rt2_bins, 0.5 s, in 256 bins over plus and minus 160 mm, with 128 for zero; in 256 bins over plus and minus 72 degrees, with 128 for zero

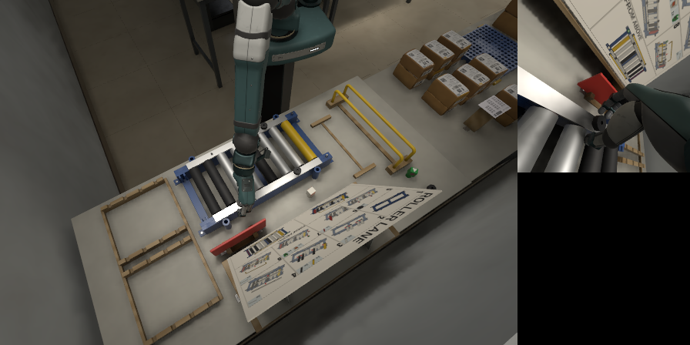R 571 -313 84, -7 -32 -94, 99 -12 -4, 44, tips 19 14 126, 22 72 126, 4 73 125. Base. Camera 871 -325 902, -43 11 -90, 31 95 -3

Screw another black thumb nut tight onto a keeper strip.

0 128 128 128 128 128 128 249 131 172 113 127 103 119 129 102 116 128 128 128
